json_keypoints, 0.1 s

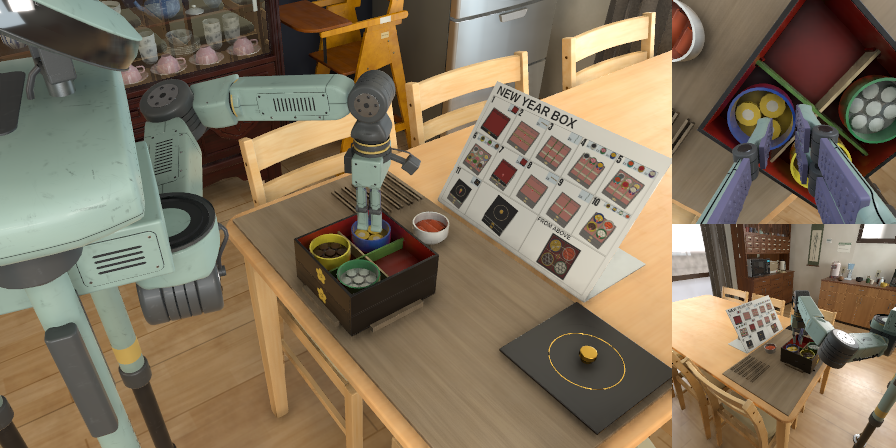R 589 163 860, 0 0 -100, -60 -80 0, 21. Base. Camera 241 -670 1523, 25 76 -60, 94 -34 -3
{"arm": {"points": [588.1, 163.5, 980.4, 600.9, 179.6, 860.4, 576.4, 146.7, 860.4]}, "base": [0.0, 0.0, 0.000]}

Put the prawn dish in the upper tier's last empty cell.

{"arm": {"points": [618.3, 182.0, 981.4, 635.6, 193.2, 861.4, 601.9, 169.8, 861.4]}}
